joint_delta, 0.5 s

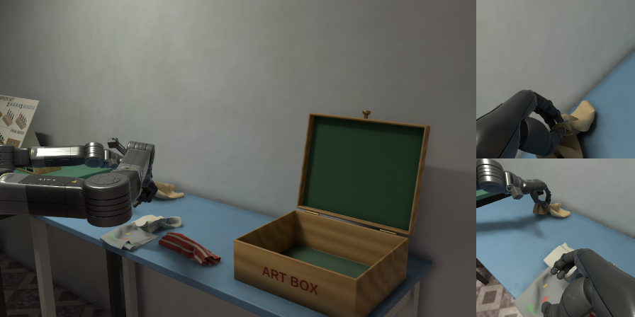R joints 97 64 -83 105 100 -57 32, 510 -202 120, -26 42 -87, 94 30 -14, 46, tips 15 16 124, 24 78 125, 6 77 125, -10 40 66, -21 39 59. L joints 86 16 -78 57 32 -34 47, 794 57 77, 45 -12 -88, -85 24 -47, 1, tips 17 -41 122, 24 -58 125, 6 -57 124, -10 -43 56, -22 -41 51. Torso joints 174. Base. Camera -372 -1360 615, 75 62 -25, 64 -77 -1

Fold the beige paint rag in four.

R468512515490543576499502t500499500i500500500m500501500r500500500l500500500 L529552514623518420512499t501485494i498510497m500508496r500500500l501501501 B500500500
